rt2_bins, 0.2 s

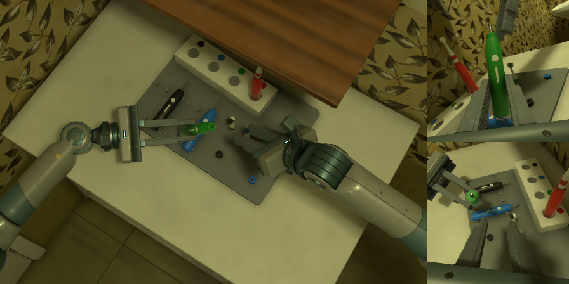R 657 -210 995, 51 52 -68, 56 -80 -20, 32. L 693 -85 932, 10 -99 -8, -95 -7 -31, 26. Base. Camera 234 -137 2109, 34 0 -94, -1 -100 0

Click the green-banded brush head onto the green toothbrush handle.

0 128 106 97 109 128 128 197 128 128 128 128 128 128 255 128 128 128
